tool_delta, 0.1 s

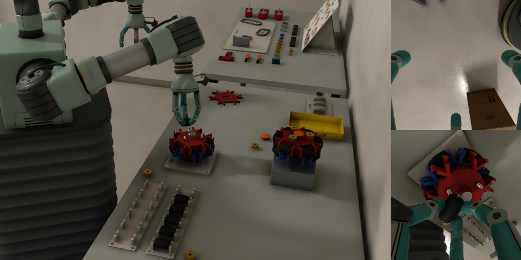R -11 689 1270, 8 95 -31, 17 -32 -93, 22, tips 0 -25 147, 13 9 148, -13 9 148. L -235 653 1845, 0 100 0, 11 0 -99, 133, tips 0 75 147, 64 -37 147, -65 -37 146. Base. Camera 1651, 1 50 87, 100 -2 0

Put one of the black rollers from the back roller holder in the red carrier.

R507462505494501491485t500514495i494492496m507492496 L500500500500500500501t500500500i500500500m500500500 B500500500
